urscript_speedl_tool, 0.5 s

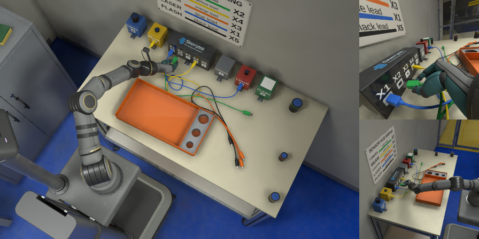R -78 1567 852, 41 58 71, 87 0 -50, 3, tips 9 29 104, 14 50 106, 5 38 53. Base. Camera 1619, -3 94 34, 100 3 0

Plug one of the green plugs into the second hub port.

speedl(in_tool([-0.003, 0.000, 0.016, 0.00, 0.00, 0.00]), a=5)
rq_move(255)
set_thumb([0.000, 0.000, 0.000])
set_index([0.000, 0.000, 0.000])
set_middle([0.000, 0.000, 0.000])
set_base([0.000, 0.000, 0.000])
